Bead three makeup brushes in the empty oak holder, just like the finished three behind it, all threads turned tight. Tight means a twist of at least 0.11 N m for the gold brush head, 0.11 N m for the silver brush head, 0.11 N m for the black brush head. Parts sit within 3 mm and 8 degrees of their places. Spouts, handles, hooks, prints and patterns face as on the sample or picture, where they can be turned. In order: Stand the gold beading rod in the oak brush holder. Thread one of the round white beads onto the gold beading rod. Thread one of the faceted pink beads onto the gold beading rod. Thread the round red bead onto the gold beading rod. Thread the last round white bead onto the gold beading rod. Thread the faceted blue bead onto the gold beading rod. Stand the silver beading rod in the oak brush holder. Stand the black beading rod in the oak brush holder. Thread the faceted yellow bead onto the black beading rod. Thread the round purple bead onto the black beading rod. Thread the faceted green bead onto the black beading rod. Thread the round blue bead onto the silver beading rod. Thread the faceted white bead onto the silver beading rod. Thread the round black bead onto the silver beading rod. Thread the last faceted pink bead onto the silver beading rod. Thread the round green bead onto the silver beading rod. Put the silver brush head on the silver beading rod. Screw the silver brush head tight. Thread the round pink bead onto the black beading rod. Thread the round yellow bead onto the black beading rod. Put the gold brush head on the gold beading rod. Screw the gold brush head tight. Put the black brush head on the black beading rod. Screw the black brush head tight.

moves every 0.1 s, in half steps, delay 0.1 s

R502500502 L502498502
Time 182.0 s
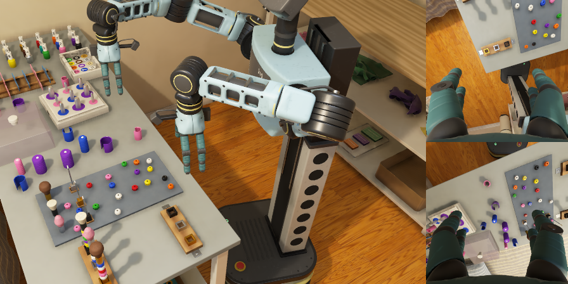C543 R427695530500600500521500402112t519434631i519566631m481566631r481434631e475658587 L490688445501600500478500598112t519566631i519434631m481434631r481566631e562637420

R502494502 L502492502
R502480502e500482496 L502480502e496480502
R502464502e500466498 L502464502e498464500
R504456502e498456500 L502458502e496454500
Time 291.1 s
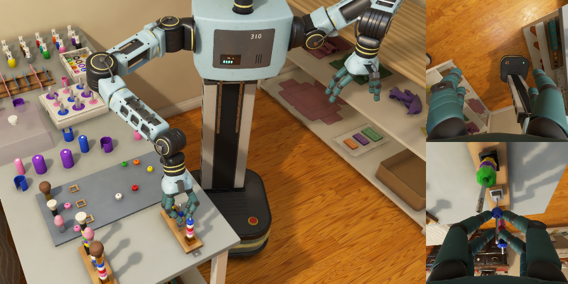C543 R484749439515591460593500536014t518485631i519515631m481511629r481488629e424678514 L604680498500600501401500490112t519566631i519434631m481434631r481566631e639629567

Rt500499500i500501500m500501500r500499500
R500504502t500497500i500503500m500504500r500496500
Rt500495500i500505500m500506500r500495500
Rm500506500
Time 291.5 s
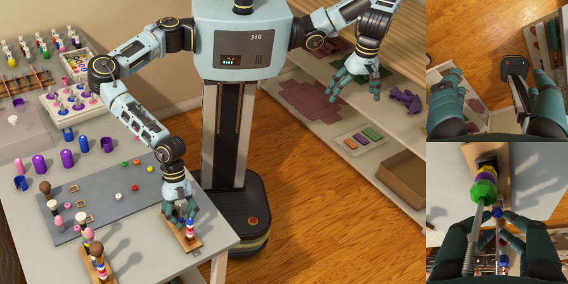C543 R484754439515590460593500536017t518483631i519517631m481512629r481487629e425679513 L604680498500600501401500490112t519566631i519434631m481434631r481566631e638629567

Rt500497500m500505501r500495501
Rm500504501r500496501
R500494502i500501500m500503501r500496501
R500474502m500503501r500497501
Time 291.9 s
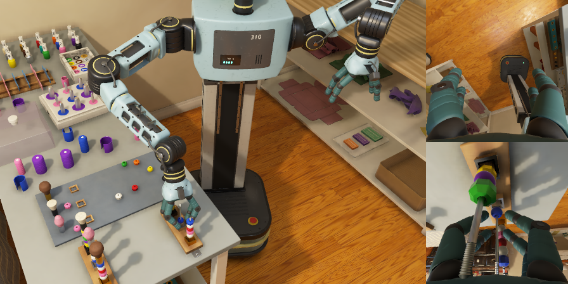C543 R484754439515590460593500536026t518479631i519521631m481519630r481482630e425679513 L604680498500600501401500490112t519566631i519434631m481434631r481566631e638629567

R500448502
R500414502
R498390504
R494374506e488456512
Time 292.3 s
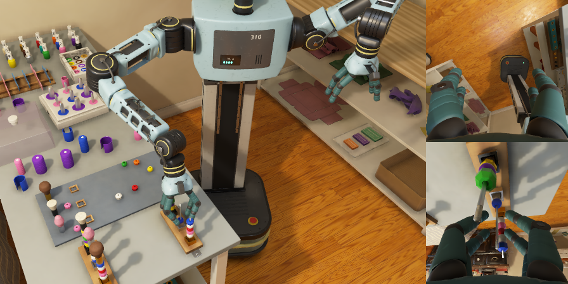C543 R484746439515590460593500536026t518479631i519521631m481521631r481479631e423677514 L604680498500600501401500490112t519566631i519434631m481434631r481566631e638629567

R486376514500502500500e481456520
R459414537498512500500
R434460560498522500500
R414506576496530500500
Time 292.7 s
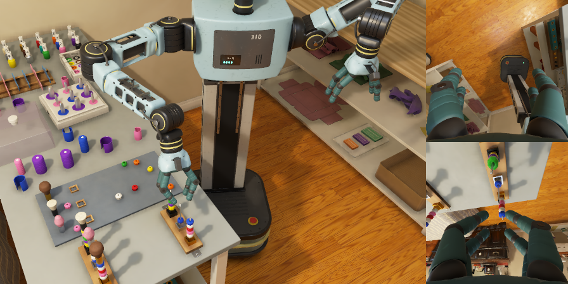C543 R481726442514590459594500534026t518479631i519521631m481521631r481479631e419670518 L605680498500600501401500490112t519566631i519434631m481434631r481566631e638629567

R406534581496532500500
R406550583496532500500
R406554585496532500500
R408554586496532500500
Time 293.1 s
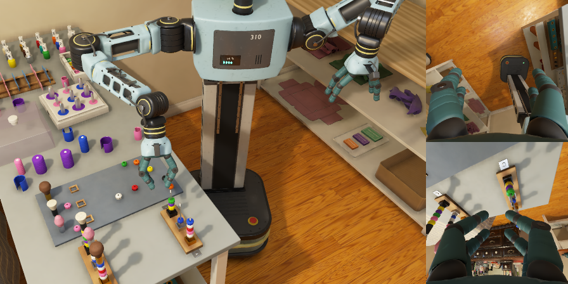C543 R465729455507589454599501515026t518479631i519521631m481521631r481479631e408672534 L604680498500600501401500490112t519566631i519434631m481434631r481566631e638629567

R408554586498532500500
R408556580498532500500
R406560569496532500500
R411572538496528502500
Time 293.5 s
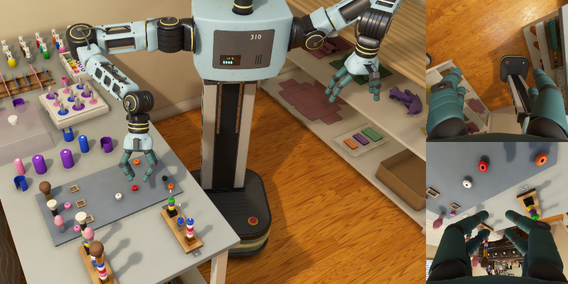C543 R448739470498588452600500496026t518479631i519521631m481521631r481479631e402676554 L604680498500600501401500490112t519566631i519434631m481434631r481566631e638629567

R420578502498524502500
R441572470
R463558457500506500500
R483534466
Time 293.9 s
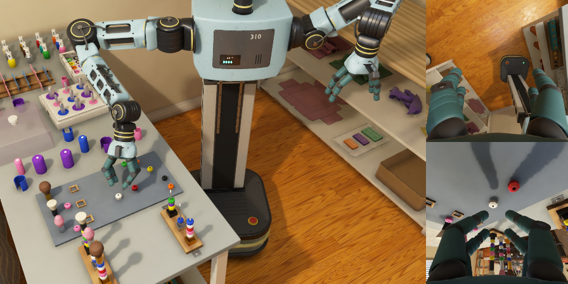C543 R434752473490587451598500481026t518479631i519521631m481521631r481479631e401676559 L604680499500600501401500490112t519566631i519434631m481434631r481566631e638629567

R494514482
hold
hold
hold
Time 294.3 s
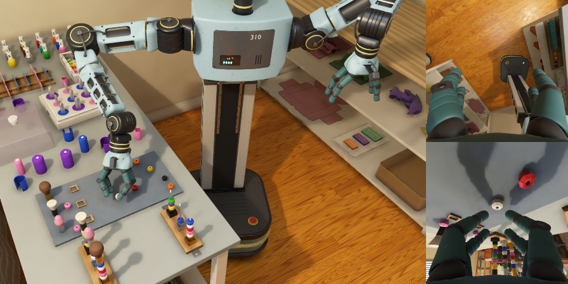C543 R431757468490587451598500480026t518479631i519521631m481521631r481479631e402677555 L604680498500600501401500490112t519566631i519434631m481434631r481566631e638629567

hold
hold
hold
R502508502
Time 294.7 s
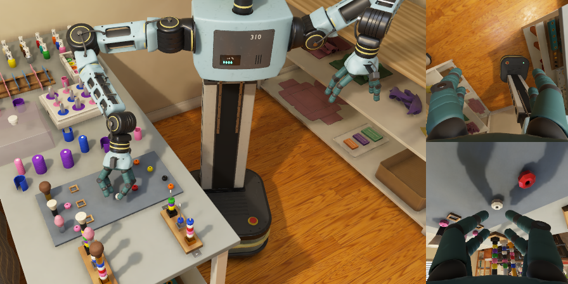C543 R431757468490587451598500480026t518479631i519521631m481521631r481479631e402677555 L604680498500600501401500490112t519566631i519434631m481434631r481566631e638629567

R502518502
R502524502
R502524500t500505500i500495500m500495500r500504500
R500516502
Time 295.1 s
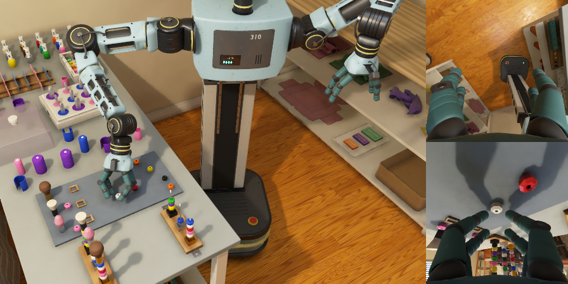C543 R432760468490587451598500480026t518479631i519521631m481521631r481479631e402677553 L604680498500600501401500490112t519566631i519434631m481434631r481566631e638629567

R500510502t500505500i500495500m500495500r500504500
Rt500504500i500496500m500496500r500504500
Rt500502499i500496499m500497499r500502499
Rt500504498i500491497m500493497r500506498
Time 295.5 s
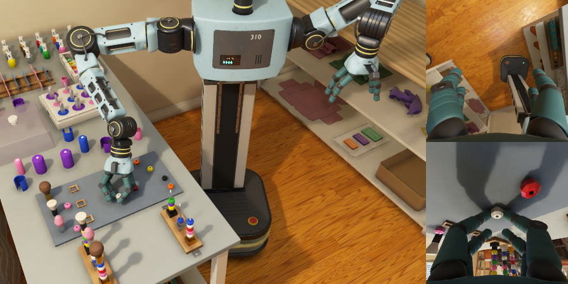C543 R432762468490587451598500480017t518484631i519517631m481516631r481483631e402678552 L604680498500600501401500490112t519566631i519434631m481434631r481566631e638629567

Rt500505498i500489496m500492497r500508497
R500500502t500506498i500489496
R500496502
R500476502500496500500m500498499
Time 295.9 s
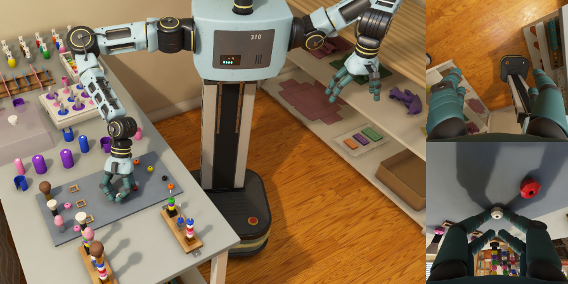C543 R432762468490587451598500480015t518485630i519516631m481509628r481490628e402678552 L604680498500600501401500490112t519566631i519434631m481434631r481566631e638629567

R504450500498492500500t500504499i500493498m500502501r500498501
R516422496498486500500t500503500i500495499m500504502r500496502
R532404491500482500500
R555402479500478500500t500504499i500494498m500502501r500498501
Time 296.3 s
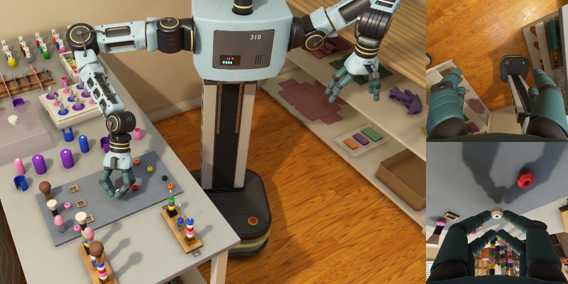C543 R432755468492586450599500484016t518484631i519516631m481509629r481490629e401677556 L604680498500600501401500490112t519566631i519434631m481434631r481566631e638629567

R575414470500476500500i500493498m500499500r500501500
R593434462500476500500t500505498i500492497m500498499r500502499
R603448461500478500500i500491497m500497499r500503499
R607458459500480500500i500492497m500499499r500501499e526486411 Le500500500
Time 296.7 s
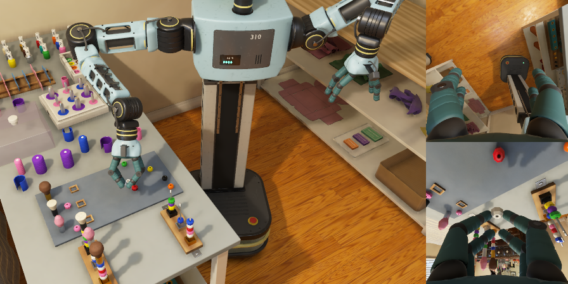C543 R444739463499586450600500498015t518485631i519516631m481510629r481489629e402676551 L604680498500600501401500490112t519566631i519434631m481434631r481566631e638629567

R609460459500480500500t500503499i500494498m500502500r500498500
R607460459498480500500r500497501
R607464459498480500500m500502501
R603472449498480500500
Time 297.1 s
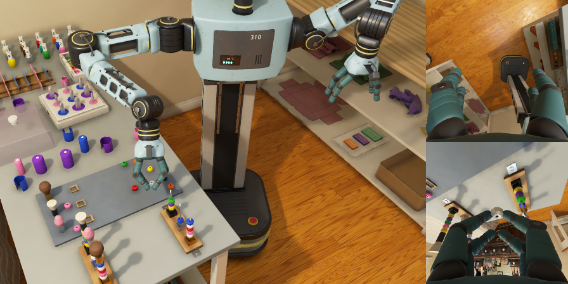C543 R464732455505587450599501511015t518485631i519516631m481510629r481489629e407673535 L604680498500600501401500490112t519566631i519434631m481434631r481566631e638629567

R594482441500480500500
R570496438500482498500
R543506445500486498500t500504499i500493498m500499500r500501500
R521508465t500505498i500492497m500497499r500502499
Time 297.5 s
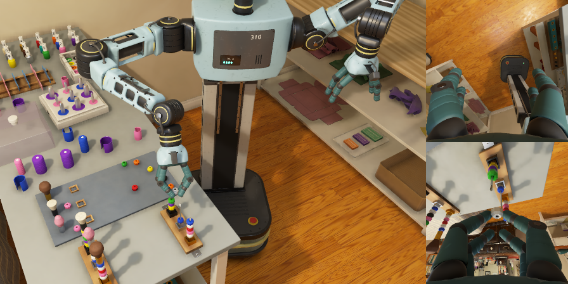C543 R481729444511587452597501523015t518485631i519516631m481511630r481488630e417671520 L604680498500600501401500490112t519566631i519434631m481434631r481566631e638629567

R506506484498496500500i500491497r500503499
Ri500492497r500502499
Rt500503499i500495498m500502500r500498500
Rr500498501
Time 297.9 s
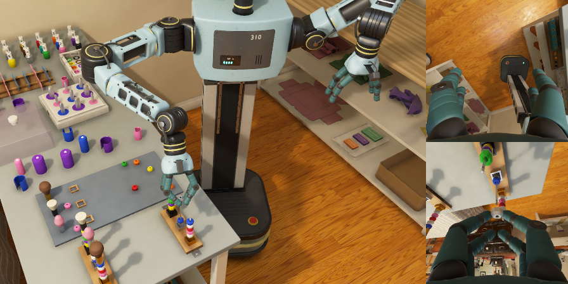C543 R484730439513587452596500526015t518485631i519516631m481509629r481490629e420672517 L604680498500600501401500490112t519566631i519434631m481434631r481566631e638629567

hold
Ri500494498
R500500502
R498510502e502498498
R498522502e502498498
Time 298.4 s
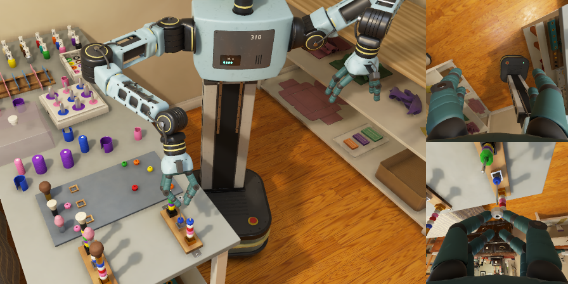C543 R484730439513587452596501526016t518485631i519517631m481511629r481488630e420672517 L604680498500600501401500490112t519566631i519434631m481434631r481566631e638629567

R498534502e502508496
R500544502e506512496
R500560502
R500574504
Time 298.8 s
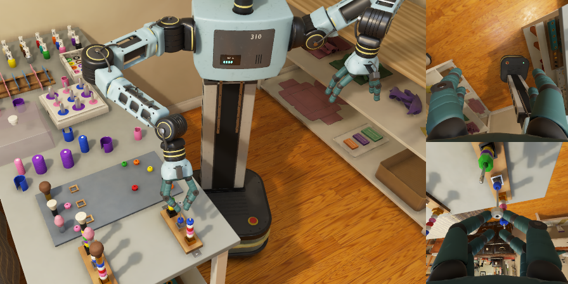C543 R484737439513587451596501526016t518485631i519517631m481511629r481488630e421672516 L604680498500600501401500490112t519566631i519434631m481434631r481566631e638629567

R500570504
R500556504t500502500i500496499
R500534504t500501500i500498500
R500516502t500499500i500501500m500501500r500499500
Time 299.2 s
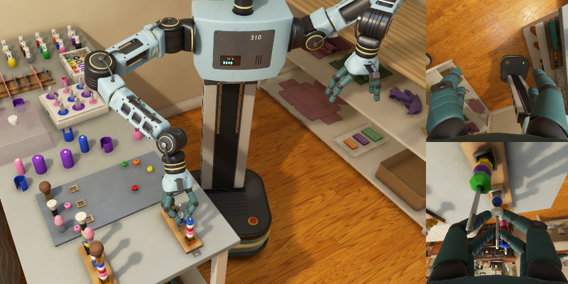C543 R484749439513587452596501526016t518484631i519517631m481511629r481488630e422677515 L604680498500600501401500490112t519566631i519434631m481434631r481566631e638629567

Rt500497500i500503500m500504500r500496500
Rt500495499i500505499m500505500r500495500
Rt500496500i500504500
Ri500502500m500505501r500495501
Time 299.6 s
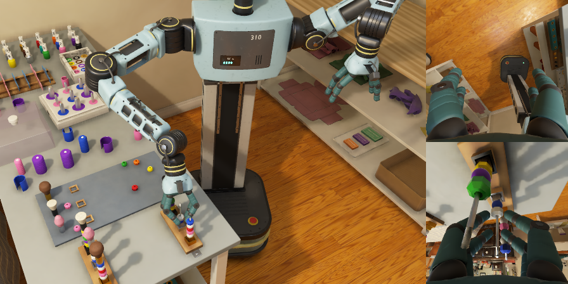C543 R484750439513587452596500526024t518480631i519520631m481515629r481484630e423678515 L604680498500600501401500490112t519566631i519434631m481434631r481566631e638629567

Rm500505501r500496501
R500494502500498500500m500505501r500496501
R498472504498494500500m500503501
R496446510498488498500m500502501
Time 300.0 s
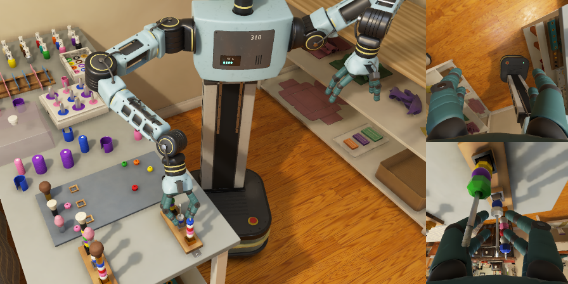C543 R484749439513587452596501527026t518479631i519521631m481520630r481480631e423678515 L604680498500600501401500490112t519566631i519434631m481434631r481566631e638629567

R489420524498480498500
R483406542498472498500
R470416565498468498500
R460438587498466498500
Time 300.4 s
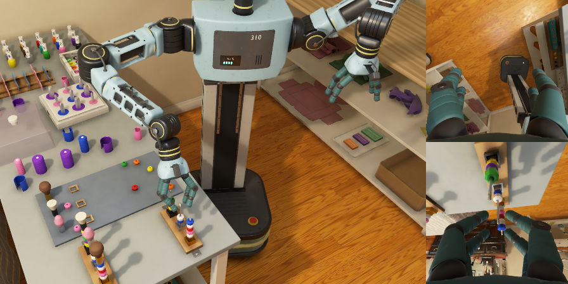C543 R482736444520586452592500539026t518479631i519521631m481521631r481479631e417674520 L604680498500600501401500490112t519566631i519434631m481434631r481566631e638629567

R451468601498468498500
R447490609498470498500
R445506611498474498500
R447512611500474498500
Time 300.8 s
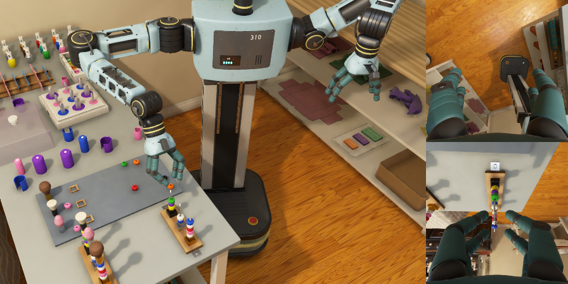C543 R473730462530584455583500556026t518479631i519521631m481521631r481479631e406674539 L604680498500600501401500490112t519566631i519434631m481434631r481566631e638629567

R449518611500474498500
R453528611500470498500e490516632
R465546603498466498500e499512612
R482566590498462496500e504508580
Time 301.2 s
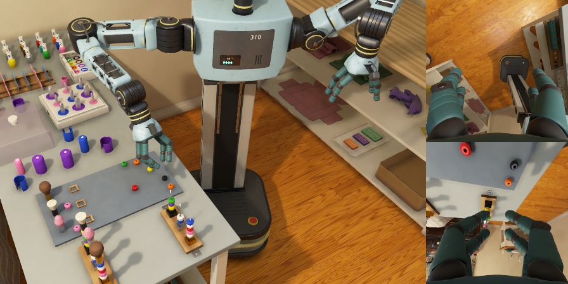C543 R464734481538583460572500569026t518479631i519521631m481521631r481479631e401676563 L604680498500600501401500490112t519566631i519434631m481434631r481566631e638629567

R506588562498462496500e503502520
R525598533498466498500
R534590509498472500500
R532570497500480500500
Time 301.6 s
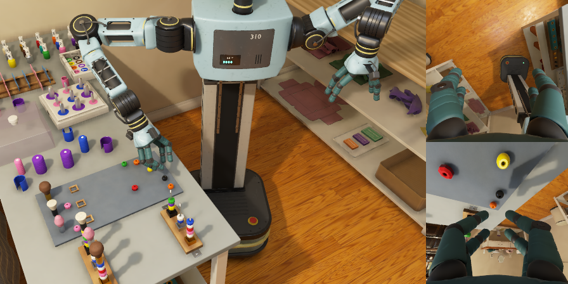C543 R466749491548582468555500584026t518479631i519521631m481521631r481479631e401677570 L604680499500600501401500490112t519566631i519434631m481434631r481566631e638629567

R522540497500488500500
R510518500
hold
hold
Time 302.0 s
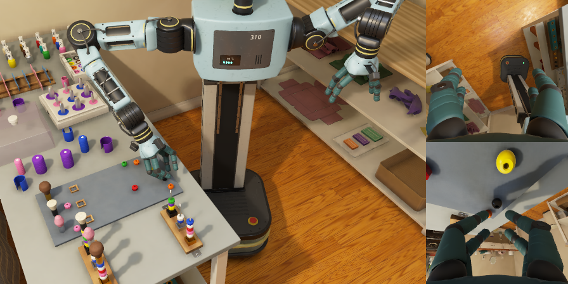C543 R470757490550582472549500587026t518479631i519521631m481521631r481479631e401677561 L604680498500600501401500490112t519566631i519434631m481434631r481566631e638629567

hold
hold
hold
hold
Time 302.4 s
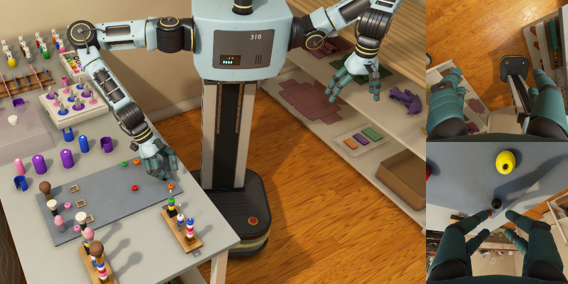C543 R470757490550582472549500587026t518479631i519521631m481521631r481479631e401677561 L604680498500600501401500490112t519566631i519434631m481434631r481566631e638629567

R500508502
R500518500
R500526500
R500526500t500505500i500495500m500495500r500505500
R502518502
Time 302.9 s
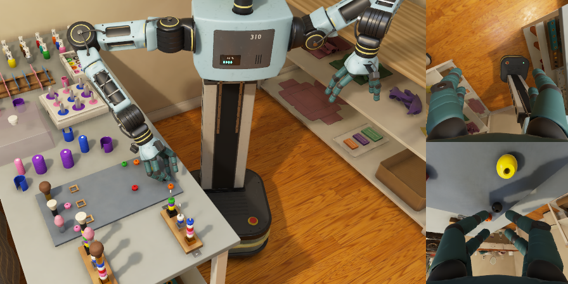C543 R470759490550582472549500587026t518479631i519521631m481521631r481479631e401677559 L604680498500600501401500490112t519566631i519434631m481434631r481566631e638629567

R500510502t500505500i500495500m500495500
Rt500501500i500499500m500499500r500501500
Rt500504499i500494498m500494498r500506498
Rt500507497i500489496m500490496r500510496
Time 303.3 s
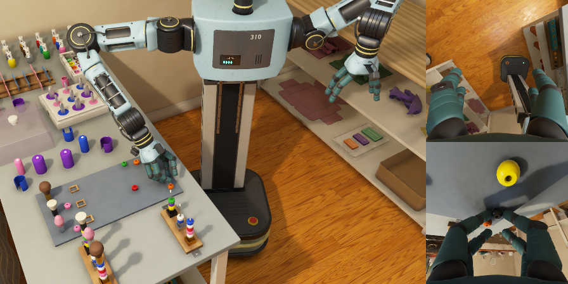C543 R470762490550582472549500587017t518484631i519517631m481516631r481483631e401678557 L604680498500600501401500490112t519566631i519434631m481434631r481566631e638629567

Rm500491497r500509497
Rt500505498
R500496500
R502478496500502500500
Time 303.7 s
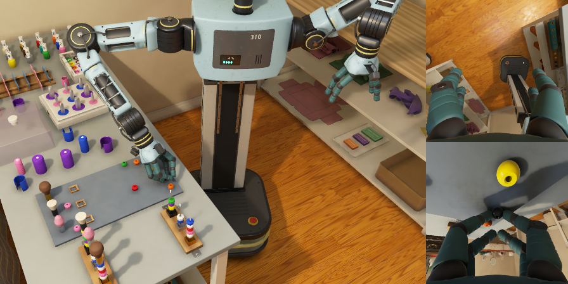C543 R470762490550582472549500587013t518486630i519516630m481508628r481492628e401678557 L604680498500600501401500490112t519566631i519434631m481434631r481566631e638629567

R502456488500506500500t500503499i500492497m500501500r500499500
R507434464498510500500t500501500i500495499m500504502r500496502
R512418438498514500500
R514412420500516500500
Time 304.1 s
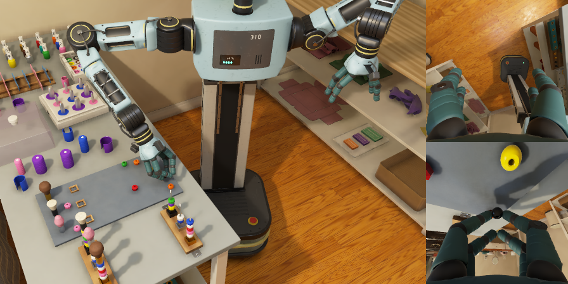C543 R470756488549582470551500586014t518485630i519516630m481509628r481491628e401677559 L604680498500600501401500490112t519566631i519434631m481434631r481566631e638629567

R514408412500518500500
R514408410500518500500
R516408410498518500500
R521416407498518500500
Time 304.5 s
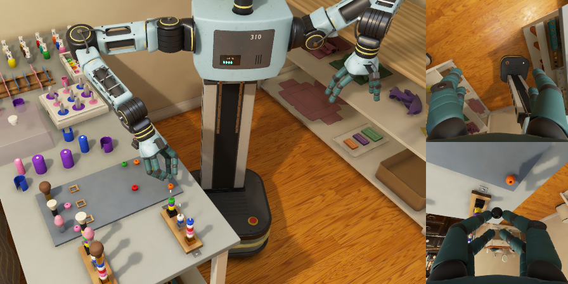C543 R472740472546582466560500580014t518485631i519515631m481511630r481489630e402676550 L604680498500600501401500490112t519566631i519434631m481434631r481566631e638629567

R527428403498518500500e530474419 Le500500500
R539454397498520500500e543472403
R549482399498522500500t500504499i500494498m500499499r500501499e553476399
R550508415498518500500i500493498m500498499r500502499e550488415
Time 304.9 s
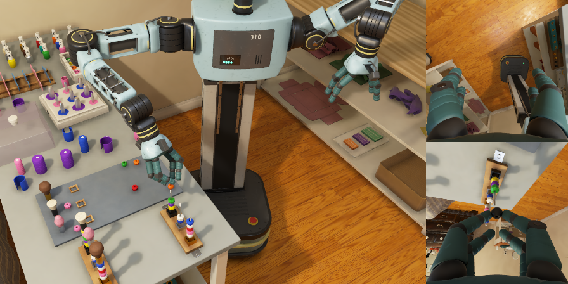C543 R477727454542582461569500573014t518485631i519515631m481511630r481489630e407672536 L604680498500600501401500490112t519566631i519434631m481434631r481566631e638629567

R544522437498514500500t500505499m500497499r500503499e544496435
R527522467t500505498i500491497m500497499r500503499
R512512486498504500500t500506498m500497499r500503499
Rt500507498i500489496m500497499r500503499
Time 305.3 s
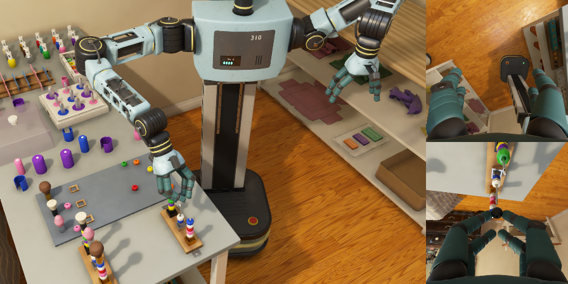C543 R485729441538582457575500566014t518486631i519515631m481509629r481491629e415670523 L604680498500600501400500490112t519566631i519434631m481434631r481566631e638629567

Rt500504499i500492498m500500501r500500501
Rt500503499i500494498m500503501r500497501
hold
hold
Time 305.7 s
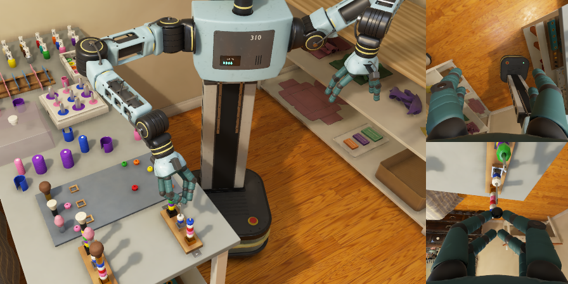C543 R485730441538582456575500566014t518486631i519515631m481509629r481491629e416670522 L604680498500600501401500490112t519566631i519434631m481434631r481566631e638629567

R500510502
R500520502
R500528502
R498534502
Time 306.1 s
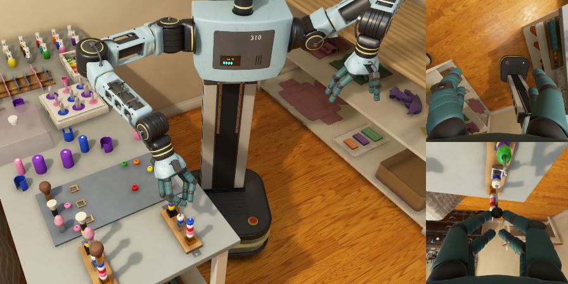C543 R485732440538582456575500566014t518486631i519515631m481510629r481490629e416671522 L604680498500600501401500490112t519566631i519434631m481434631r481566631e638629567

R500546502
R500558502
R500556502
R500546504t500502499i500496498
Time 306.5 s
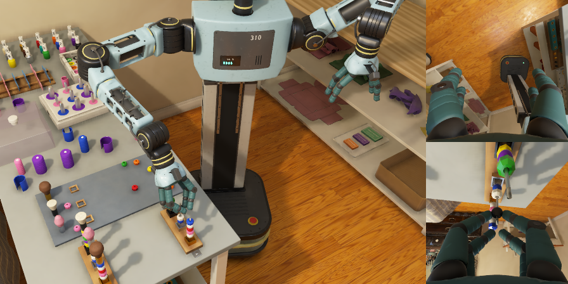C543 R485741440538582457575500566014t518486631i519515631m481510629r481490629e417673521 L604680498500600501401500490112t519566631i519434631m481434631r481566631e638629567

R500528504t500501500i500499500
Rt500499500i500501500m500501500r500499500
R500502502t500497500i500503500m500504500r500496500
Rt500495500i500505500m500506500r500494500
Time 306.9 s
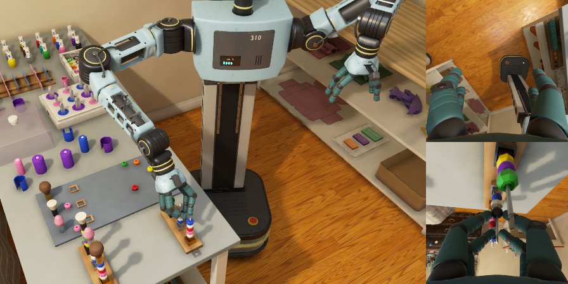C543 R485746441538582456575500566016t518484631i519517631m481511629r481489629e417676520 L604680498500600501401500490112t519566631i519434631m481434631r481566631e638629567

Rt500494500i500505500m500508501r500492501
Rt500496500i500503500m500507501r500493501
Rm500505501r500495501
R500496502500502500500m500503501r500497501
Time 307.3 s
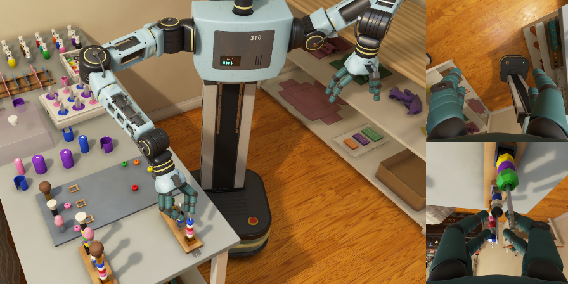C543 R485746440538582456575500566027t518478631i519521631m481519630r481481630e417676520 L604680498500600501401500490112t519566631i519434631m481434631r481566631e638629567

R498478500506510498500m500502501r500498501
R498456500510520498500
R498434498516528496500e506470494
R496422498520534497500
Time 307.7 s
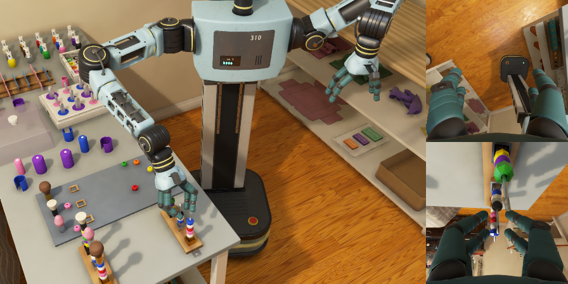C543 R485741440535583457580497560027t518478631i519521631m481521631r481479631e417675520 L604680498500600501401500490112t519566631i519434631m481434631r481566631e638629567

R492424498522536497500
R482436502522536497500
R470456505522536497500
R456476509522538497500
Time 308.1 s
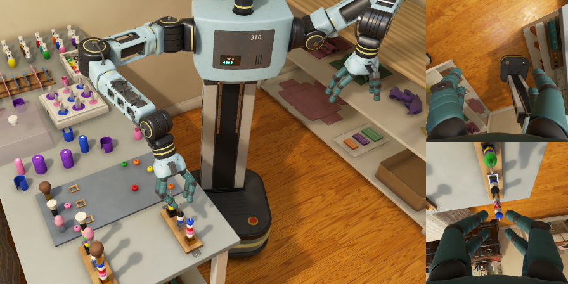C543 R482729440528588461591488539027t518478631i519521631m481521631r481479631e418669519 L604680498500600501401500490112t519566631i519434631m481434631r481566631e638629567

R440498512522538497500
R428514516522538497500
R419526520522536495500
R417530520522536497500e481506524
